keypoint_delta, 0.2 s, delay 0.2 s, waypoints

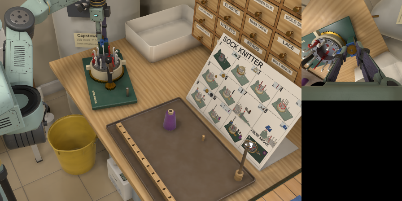R -200 876 1345, 0 100 0, 11 0 99, 23. Base. Camera 1016, 1 68 73, 100 -2 0

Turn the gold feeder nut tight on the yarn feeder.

R500500501488499531511499468 B499500500
